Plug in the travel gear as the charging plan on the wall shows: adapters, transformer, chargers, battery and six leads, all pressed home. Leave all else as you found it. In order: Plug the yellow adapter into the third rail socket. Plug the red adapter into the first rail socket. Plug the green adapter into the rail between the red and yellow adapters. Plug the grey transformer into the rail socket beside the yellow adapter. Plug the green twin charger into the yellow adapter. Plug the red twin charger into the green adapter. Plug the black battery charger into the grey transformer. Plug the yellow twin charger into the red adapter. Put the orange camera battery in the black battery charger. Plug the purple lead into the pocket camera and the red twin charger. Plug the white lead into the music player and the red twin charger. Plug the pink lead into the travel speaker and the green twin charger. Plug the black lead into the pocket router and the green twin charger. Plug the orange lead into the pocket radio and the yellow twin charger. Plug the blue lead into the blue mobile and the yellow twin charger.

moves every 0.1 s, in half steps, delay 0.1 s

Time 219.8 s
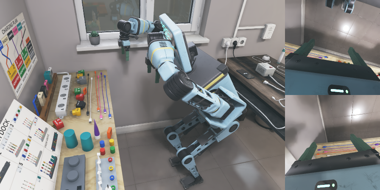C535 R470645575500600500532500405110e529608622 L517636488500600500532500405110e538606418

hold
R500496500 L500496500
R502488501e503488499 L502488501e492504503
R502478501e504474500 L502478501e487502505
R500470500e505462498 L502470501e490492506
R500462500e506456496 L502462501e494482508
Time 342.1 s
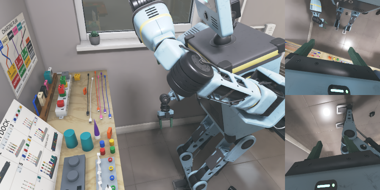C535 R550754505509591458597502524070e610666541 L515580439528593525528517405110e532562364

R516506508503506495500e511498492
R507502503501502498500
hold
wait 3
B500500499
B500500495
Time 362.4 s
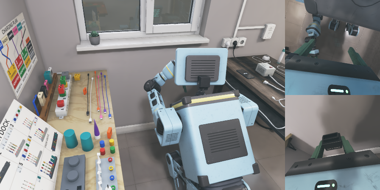C535 R608750594442505581573547550053e668779485 L592684531527589465407516468110e520685535

hold
hold
hold
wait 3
R500502500
hold
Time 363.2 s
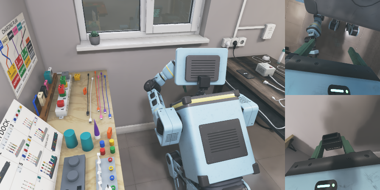C535 R608748594442504581574545550053e667779484 L592684531527589465407516468110e520685535

R500500500
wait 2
R500496500 L500496500
R500488500e493492497 L500490500e504494497
R500480500e487482494 L501482498e506488496
R501476498e486476493 L501476498e505480494
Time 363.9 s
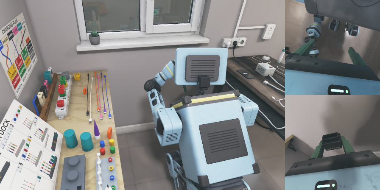C535 R608746594442503581574545550053e666778484 L592682530527589465407516468110e521684534

R501470498e486470493 L501472498e503472493
R500462500502500501500e487462494 L501464498502500501500e503462490
R500454500e487456496 L501456498e502452487
R500452500e486454498 L500452500e502448486
R500446500e485454499 L500446500e502444486
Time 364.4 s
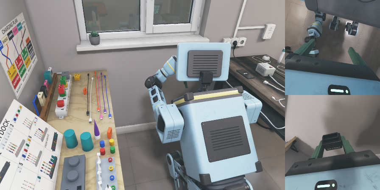C535 R608736594442503581573545551053e662767483 L592672530527590465406516468110e522673531

R500452500e490454497 L500452500e501448485
R500456500e493454497 L500458500e500452487
R500458500e495454496 L500460500e500454487
R500458500e495454496 L500458500e500454487
R500458500e495454496 L500458500e500454487
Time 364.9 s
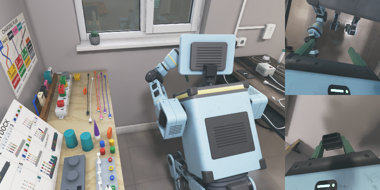C535 R608723594442503581573545551053e660755482 L592660530527590465406516468110e522659528

R500460500e495454496 L500460500e500454487
R500460500e498454495 L500460500e500454487
R500460500e497454496 L500460500e499454488
R500460500e497454496 L500460500e499454488
R500458500e496454498 L500458500e501452489
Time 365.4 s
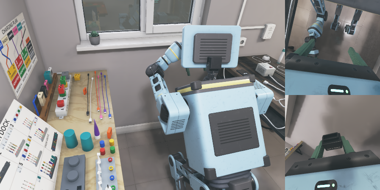C535 R608712594442503581573545551053e659742481 L592648530527590465407516468110e522646524

R500458500e496456498 L500460500e501454489
R500460500e498458499 L499462502e501456489
R502462501e498458499 L499462502e500458491
R502460501e496458498 L500458500e503454490
R500458500e496458498 L500458500e503454490
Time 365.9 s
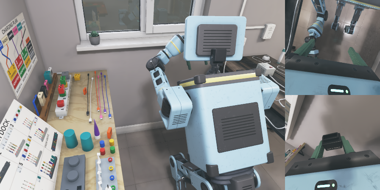C535 R608701594442503581573545551053e658731481 L592638530527590465407516468110e523634521

R498460499e496458498 L500460500e500456491
R500460500e496458500 L500458500e502454492
R500458500e496460500 L500458500e502454492
R500460500e496460500 L500462500e502458492
R499458502e496460500 L499460502e502456492
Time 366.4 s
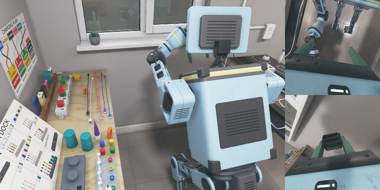C535 R608690594442503581573545551053e657720481 L592626530527590465407516468110e523622519

R499458502e496458500 L499458502e502454492
R500458500e496458500 L500458500e502454492
R500458500e496460500 L500458500e502454492
R500456500e496460500 L500456500e502454492
R500462500e498460499 L500460500e501458494
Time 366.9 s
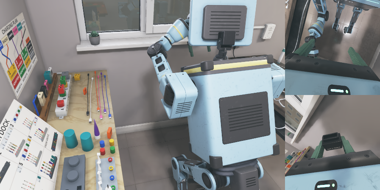C535 R608678594442503581573545551053e656708481 L592615530527590465407516468110e523609517

R500458500e498458499 L500458500e502456492
R500454500e496456500 L500456500e502452492
R500452500e496456500 L501454498e502450492
R500456500e498456499 L500458500e502454492
R502456501e498456499 L500458500e503454490
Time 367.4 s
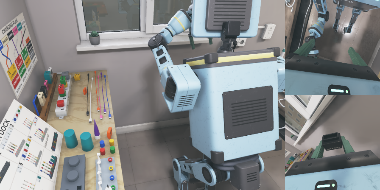C535 R608666594442503581573545551053e655697481 L592603530527590465407516468110e524597515

R502460501e499456497 L500460500e503456490
R500460500e500454496 L500460500e503454490
R498460499e500452496 L500460500e503454488
R500464500e501452494 L500464500e502454487
R500472500e504452491 L500470500e500458487
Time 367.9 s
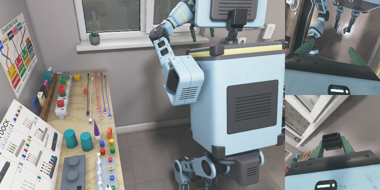C535 R608655594442503581573545551053e655684480 L592592530527590465407516468110e525584512

R500480500e503462493 L499478502e501468489
R500486500e503476495 L499484502e502480492
R501496498e499490497 L499494502e502492496
R500498500e498496499 L499496502500500500500
hold
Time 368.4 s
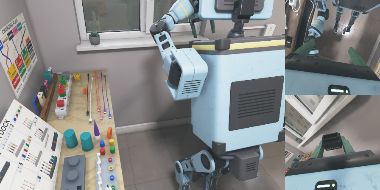C535 R608652594442503581573545551053e656678478 L592588531527589465407516468110e525580510

hold
hold
hold
hold
B501500504
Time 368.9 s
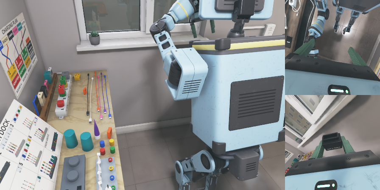C535 R608652594442503581573545551053e656678478 L592588531527590465407516468110e525580510

B503501511
R500498500 B505502518
B506503524
B508503531
B510504538
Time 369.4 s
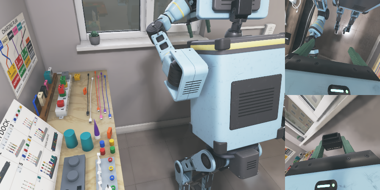C535 R592652596435503576569545557053e650678484 L582588532530590468410516460110e518580507

B511504544
B512505550
B514506555
B515507560
B516507565
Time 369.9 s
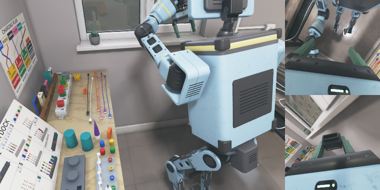C535 R559652596423503563557545568053e635678498 L560588531536590473418516445110e501580494

B517507570
B518508574
B519509577
B520509579
B521509581
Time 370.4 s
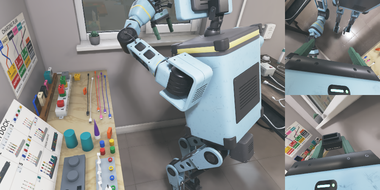C535 R508652585408503539536545582053e609678511 L527588523542590485437516424110e481580470

R500500500498500499500 B521509582
B521509584
R501498498 B521509585
B520509585
B520510584
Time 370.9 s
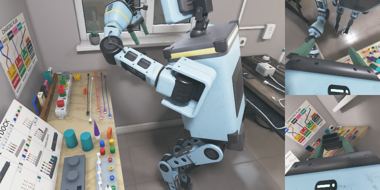C535 R457652556400504508509546588053e576678517 L495588503545590498464516408110e467580438

B521510582
B521509581
B520508579
B518508575
B518508572
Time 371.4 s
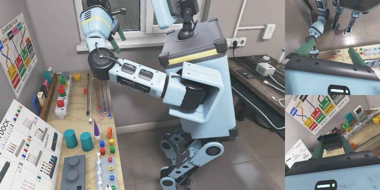C535 R420652515402504478482546587053e545678513 L472588476543590512493516402110e464580406

B517507568
L500500500 B516507563
B514506558
B513506553
B512505548
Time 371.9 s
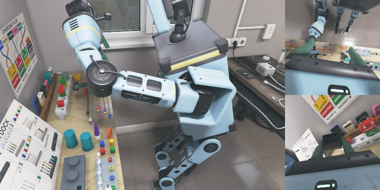C535 R399652473411504455461546580053e522678503 L460588448539590522518516403110e469580380

B510504541
B509503535
B507503529
B506502522
B504501515
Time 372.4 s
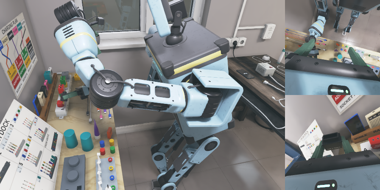C535 R394652453417504445452546575053e511678496 L456588435536590526528516406110e474580368

B502501508
hold
hold
hold
hold
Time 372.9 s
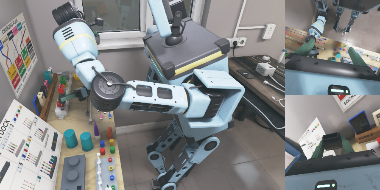C535 R394652452417504444452546575053e510678496 L456588434536590526529516406110e475580366

hold
hold
hold
R496496513503502499500
R491492529505502498500
R484486552507504499500
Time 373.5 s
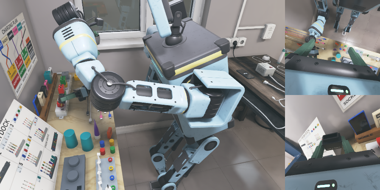C535 R392651454417505445453545576053e509678497 L456588434536590526529516406110e474580366

R476482573512506499500
R469480592515508496500
R466482603518510495500
R464488611518510495500
R464494611518508495500
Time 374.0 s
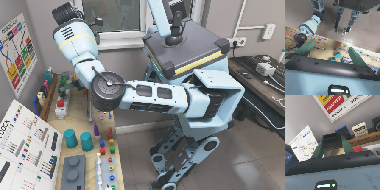C535 R385647476413514452459536584053e500675510 L456588434536590526529516406110e474580366

R463498613518508495500
R463502613519510493500
R463502613519510493500
R466506612519508493500
R465508614520508494500e474468559
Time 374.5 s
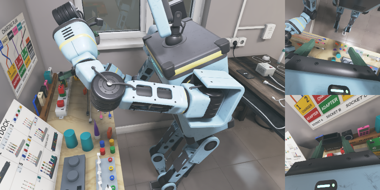C535 R375648507411526462468523592053e492668528 L456588434536590526529516406110e475580366

R465512614520508494500e475466552
R464514611519508493500e476462550
R464518611517508493500e475460548
R466524612517506493500e475460543
R468530609516506494500e475460537
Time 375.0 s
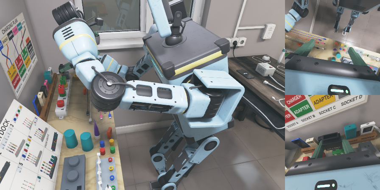C535 R365652537411537474475508596053e485658542 L456588434536590526529516406110e474580366

R472528595513504495500e475462528
R475526579508504497500
R482520556505502498500
R490512535
R496506518
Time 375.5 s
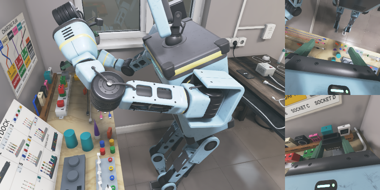C535 R358659559412542479477500597053e479650547 L456588434536590526529516406110e474580366

hold
hold
hold
R501504498
R501508498500502500500
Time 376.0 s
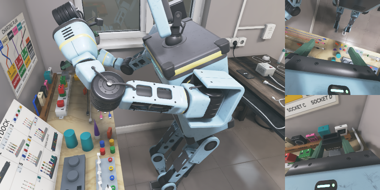C535 R358660560412542480478500597053e479649547 L456588434536590526529516406110e474580366

R502510496
R504510497
R503508499503502499500
R503508499
R502510496
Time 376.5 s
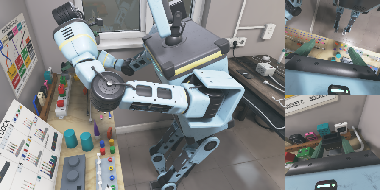C535 R358662559412543482479499598053e480651547 L456588434536590526529516406110e474580366

R501512498
R500512500
R500512500
R500516500
R500520500
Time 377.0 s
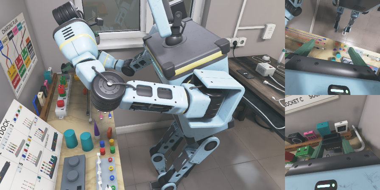C535 R359664559411542482479499598053e480651546 L456588434536590526529516406110e474580366

R500526500
R500532500
R500536500
R498542499
R497546501
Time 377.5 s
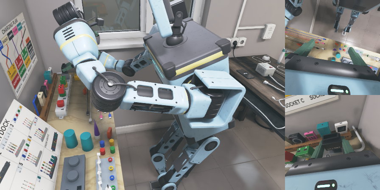C535 R359664559410540481479499598053e481652546 L457588433536590527529516406110e474580366

R497552501
R497556501
R494508504500500500500 L491502505
hold
hold
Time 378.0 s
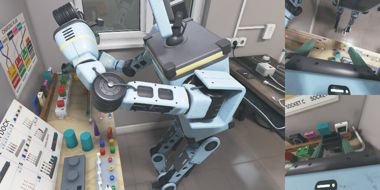C535 R358664559410538481479500598053e481652546 L456588434536589526529516406110e474580366

hold
L502500501
hold
hold
hold
R499504502
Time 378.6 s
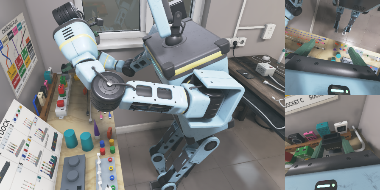C535 R358664559410539481479499598053e481652546 L456588434536590526529516406110e474580366

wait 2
R499506502
R497510501501500498500
R497514501502500496500
R496514503499500493500
R496516503497500492500
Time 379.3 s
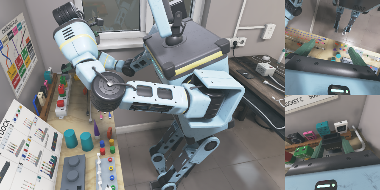C535 R358666559411541480479501598053e480651546 L456588434536590526529516406110e474580366

R496512503500500491500
R496512500504502491500
R497512501507502495500
R498512499509500500500
R500514500507500503500
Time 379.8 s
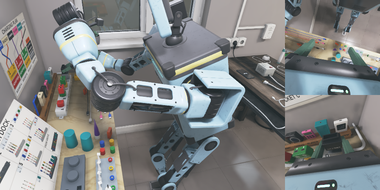C535 R358666559412545482479498598053e479650547 L456588434536590526529516406110e474580366

R500514500504500506500
R501516503499500506500
R500518504496500503500
R498518504497500496500
R496520503500502491500
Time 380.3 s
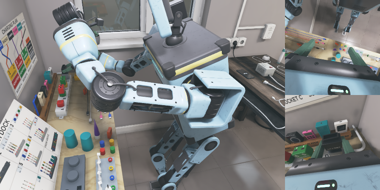C535 R358666559410540481479499598053e481652546 L456588434536590526529516406110e474580366

R496524503
R497528501503500495500
R497534501
R497538501
R497540501
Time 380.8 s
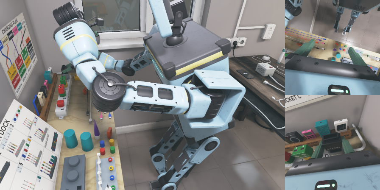C535 R358667559411541481479499598053e480651546 L457588434536590527529516406110e474580366

R497540501
R497544501
R497550501
R496554503
R496556503
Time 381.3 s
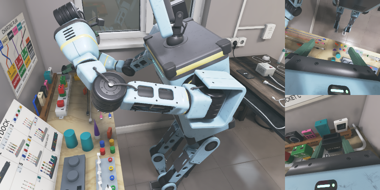C535 R358668559410540481479499598053e480651546 L457588433536590527529516406110e474580366

R496558503
hold
hold
R493508505498500499500
hold
hold
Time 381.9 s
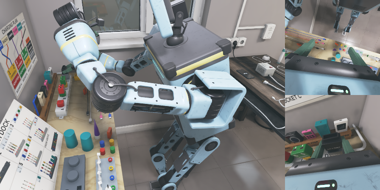C535 R358668559410539481479500598053e480652547 L456588434536589527529516406110e474580366

hold
hold
R497502501500500500500
hold
hold
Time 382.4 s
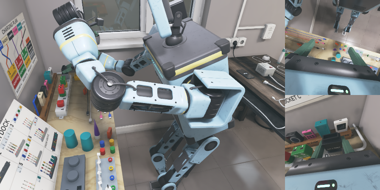C535 R358668559411540480478500598053e481652547 L456588434536590526529516406110e474580366

hold
R500500500500500500500
hold
hold
hold
R500500500500500500513
